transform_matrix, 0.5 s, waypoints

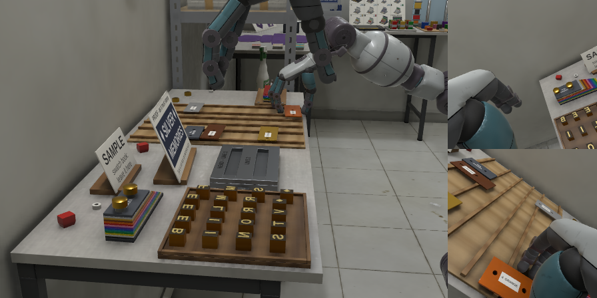R 561 -359 25, 3 1 -100, 100 8 3, 51, tips 21 22 153, 30 93 155, 6 94 154. L 580 469 291, 0 0 -100, -98 -20 0, 119, tips 22 14 152, 30 -130 154, 6 -130 154. Base. Camera 545 1114 415, 14 -93 -34, -99 -15 0
right matrix: -0.079 0.996 0.034 0.561 0.997 0.079 0.006 -0.359 0.003 0.034 -0.999 0.025; gripper: 0.051; thumb: 0.021 0.022 0.153; index: 0.030 0.093 0.155; middle: 0.006 0.094 0.154
left matrix: 0.198 -0.980 -0.003 0.580 -0.980 -0.198 -0.004 0.469 0.003 0.003 -1.000 0.291; gripper: 0.119; thumb: 0.022 0.014 0.152; index: 0.030 -0.130 0.154; middle: 0.006 -0.130 0.154
base: 0.000 0.000 0.000

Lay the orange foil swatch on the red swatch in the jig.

right matrix: -0.079 0.997 0.027 0.560 0.997 0.078 0.003 -0.360 0.001 0.027 -1.000 0.022; gripper: 0.030; thumb: 0.021 0.028 0.153; index: 0.030 0.088 0.155; middle: 0.006 0.090 0.154
left matrix: 0.199 -0.980 -0.001 0.580 -0.980 -0.199 -0.004 0.468 0.003 0.002 -1.000 0.291
